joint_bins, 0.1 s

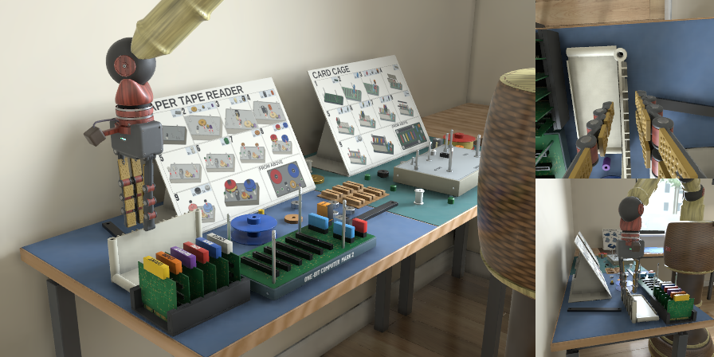R joints -35 68 9 55 0 47 131, 665 448 104, 0 0 -100, 99 -11 0, 28. Torso joints 357. Base. Camera -181 1157 538, 59 -75 -32, -79 -62 -1

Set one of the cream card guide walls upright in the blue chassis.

128 130 128 126 128 127 128 54 128 128 128 128
